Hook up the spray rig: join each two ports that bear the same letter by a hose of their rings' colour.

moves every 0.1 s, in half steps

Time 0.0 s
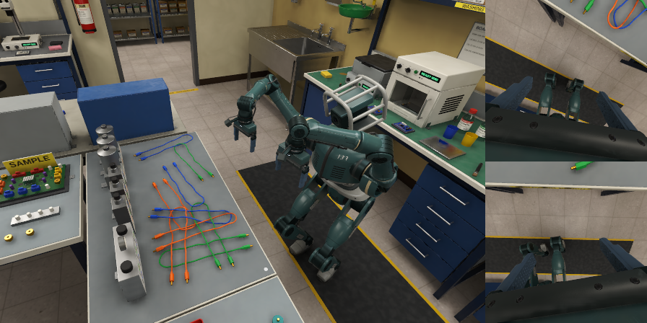C539 R509693523500600500437500578110e539646592 L549674446499600500438499579110e622638445

hold
R500498500 L500498500
R500490500e500490500 L500490500e500490500
R500478500e500478500 L500478500e500476500
R500466500e500466500 L500466500e500464500
R500458500e500460500 L500458500e500460500
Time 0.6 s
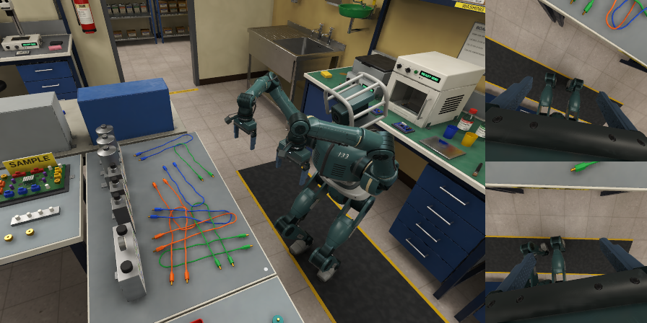C539 R509689523500600500437500578110e539642592 L549670446499600500438499579110e622634445

R500450500e502456499 L500450500e498458501
R500448500e501454497 L500448500e497458503
R500454500e502456499 L500454500e499458503
R500458500e500458500 L500458500e500458500
R500458500e500458500 L500458500e500458500
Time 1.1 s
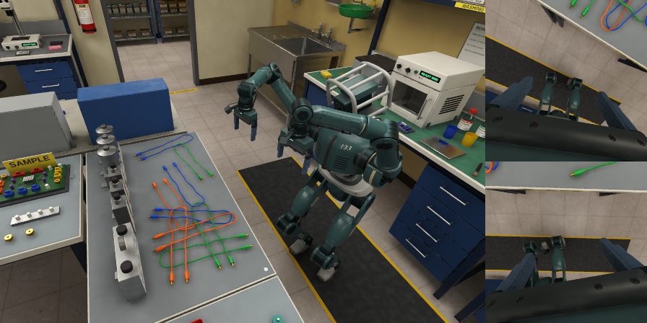C539 R509676523500600499437500578110e539630591 L549657446499600500438499579110e622623446

R500458500e500458500 L500456500e500458500
R500460500e500458500 L500460500e500458500
R500458500e500458500 L500458500e500458500
R500460500e500458500 L500460500e500458500
R500458500e500458500 L500458500e500458500
